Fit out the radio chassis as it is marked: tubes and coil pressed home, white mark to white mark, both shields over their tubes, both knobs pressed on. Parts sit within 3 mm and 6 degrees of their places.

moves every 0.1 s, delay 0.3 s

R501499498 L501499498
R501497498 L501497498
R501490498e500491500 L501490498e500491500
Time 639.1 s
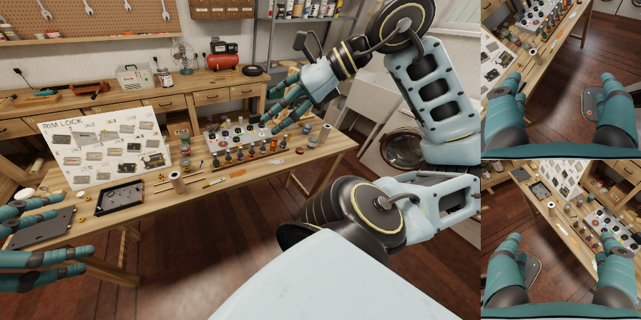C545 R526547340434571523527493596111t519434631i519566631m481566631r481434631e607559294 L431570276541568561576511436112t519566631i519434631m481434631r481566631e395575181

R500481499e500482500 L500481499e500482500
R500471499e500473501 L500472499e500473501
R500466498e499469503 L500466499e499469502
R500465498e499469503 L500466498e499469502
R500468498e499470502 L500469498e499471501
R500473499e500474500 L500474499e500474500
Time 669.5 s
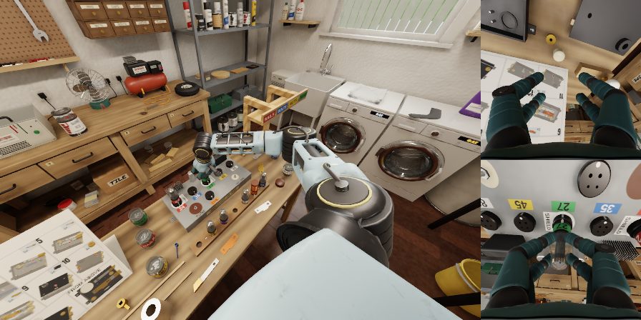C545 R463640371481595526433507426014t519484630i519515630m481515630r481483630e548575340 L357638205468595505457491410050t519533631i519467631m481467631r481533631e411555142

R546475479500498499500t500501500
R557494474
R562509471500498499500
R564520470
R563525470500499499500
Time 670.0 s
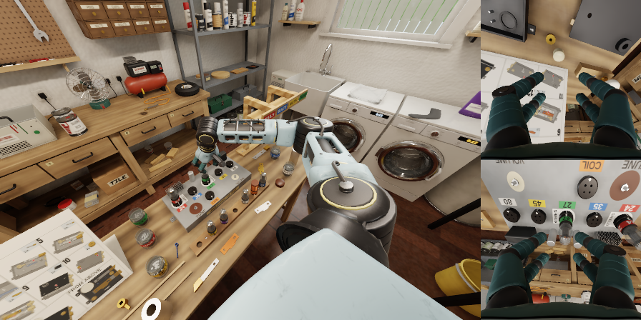C545 R471623367480594527434507425040t519472632i519528631m481528631r481472631e558567340 L357638205468595505457491410050t519533631i519467631m481467631r481533631e411555142

R562527470500499499500
R560527471500498499500
R551524474
R541519479
R526512487
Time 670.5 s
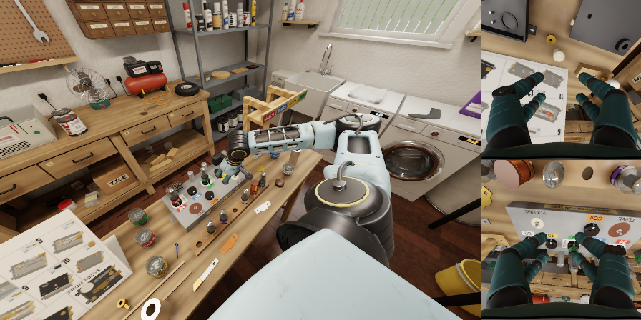C545 R495630356480594527436509424039t519473631i519528631m481528631r481472631e580560332 L356638206468595505457491410050t519533631i519467631m481467631r481533631e410555142

hold
R505502497
hold
hold
hold
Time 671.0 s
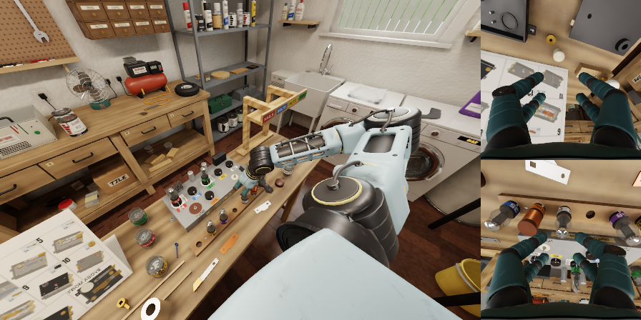C545 R510637349480594527437509423039t519473631i519528631m481528631r481472631e589553325 L356638206468595505457491410050t519533631i519467631m481467631r481533631e410555143

R502510499t500502499i500497499m500497499r500503499
R502520500t500506498i500491498m500492498r500508498
R501529500t500502500i500497500m500498500r500502500
R501532500t500505500i500492499m500493499r500507499
R501529499t500500501i500499500m500499500r500501500
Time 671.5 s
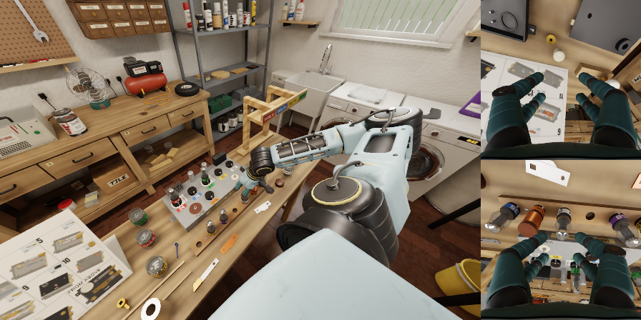C545 R510638349480594527437509423038t519473631i519528631m481527631r481473631e589553324 L356638206468595505457491410050t519533631i519467631m481467631r481533631e410555143

R501523499t500505499i500492498m500492498r500508498
R501514498t500498500i500503501m500502501r500498501
hold
Rt500497501
hold
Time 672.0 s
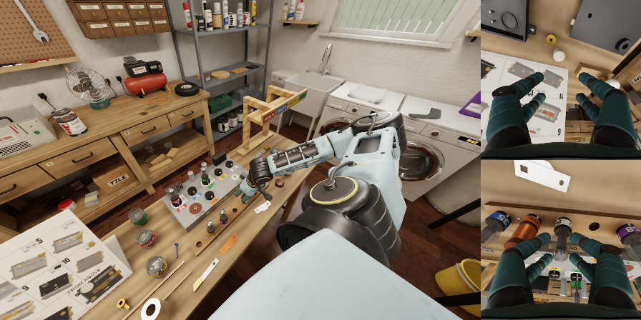C545 R510649349481594527437509423025t519478631i519520630m481521630r481479630e586557327 L356638206468595505457491410050t519533631i519467631m481467631r481533631e410555142

hold
R501500500t500505500i500495500m500495500r500504500
R501501500m500495500
Rt500505500i500495500r500505500
Rt500505500i500495500m500495500r500504500
Rt500505500i500495500m500495500r500504500
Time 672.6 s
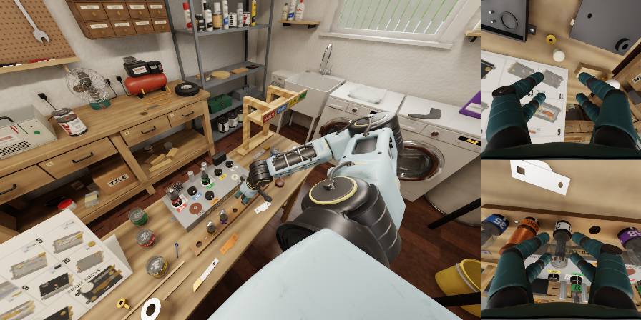C545 R510651349481594527437509423029t519477631i519523631m481522631r481478631e586558328 L356638206468595505457491410050t519533631i519467631m481467631r481533631e410555143

Rt500505500i500495500m500495500r500504500
Rt500503500i500495500m500501500r500502500
R501497499t500503499i500496499m500496499r500504499
R501486500t500506497i500490496m500489496r500510496
R500473502500502500500t500509496i500486494m500484494r500514494
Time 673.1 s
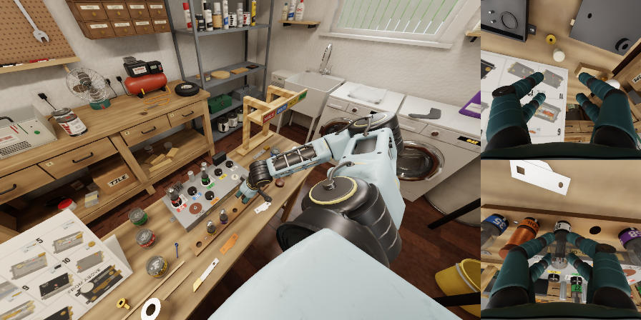C545 R510651349481594527437509423014t519485631i519516631m481516631r481483631e585558328 L356638206468595505457491410050t519533631i519467631m481467631r481533631e410555143

R496461509500507500500t500506497i500489495m500488495r500511496
R493456519500514500500
R488458530500520500500t500506498i500489495m500488495r500511496
R484465539500523500500t500508497i500487494m500487494r500513494
R481473545500524500500t499509497i500486494m500486494r500515494
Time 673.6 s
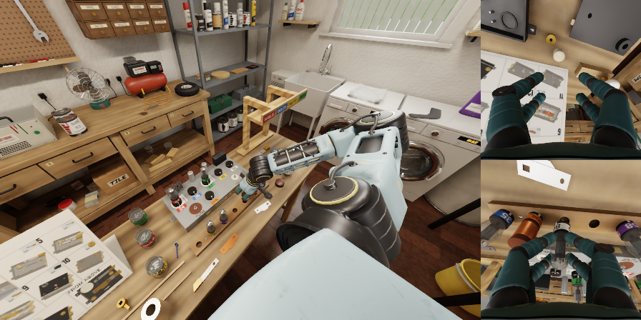C545 R510645350481594527435509424010t519487630i519513631m481514631r481485630e587556326 L356638206468595505457491410050t519533631i519467631m481467631r481533631e410555142

R480479549500524500500
R479484551500525500500e466517521
R479489552501525500500e461516521
R479493552501525500500
R479497553501524500500
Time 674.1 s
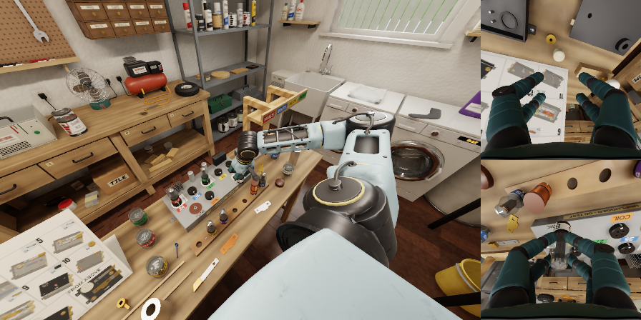C545 R504631365490595531416509447009t519487630i519513630m481513630r481486630e581559331 L356638206468595505457491410050t519533631i519467631m481467631r481533631e410555142

R479502553501524500500
R479506551501523500500
R483511543501519500500
R486514534502513500500
R493513521502507500500
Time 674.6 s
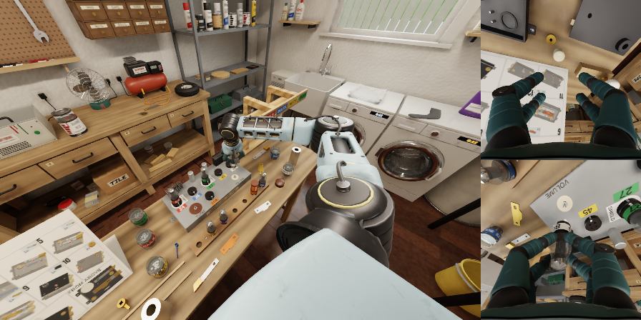C545 R495629387501595532403509478009t519487630i519513630m481513630r481486630e564566339 L356638206468595505457491410050t519533631i519467631m481467631r481533631e410555142

R497511511
R500508504
R501506501
hold
hold
